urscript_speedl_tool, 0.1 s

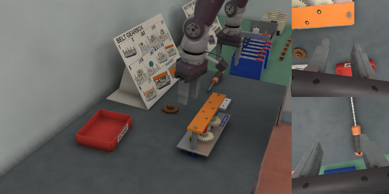R 355 562 1394, -1 100 2, -88 -2 48, 70. L 136 497 935, -3 100 6, -67 3 -74, 42. Base. Camera 1541, 1 47 88, 100 -2 0

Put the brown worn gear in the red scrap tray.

speedl(in_tool([0.081, -0.132, -0.176, 0.00, 0.00, 0.00]), a=5) # right
rq_move(65) # right
speedl(in_tool([-0.184, -0.116, 0.080, 0.12, -0.11, 0.94]), a=5) # left
rq_move(141) # left
set_base([0.000, 0.000, 0.00])
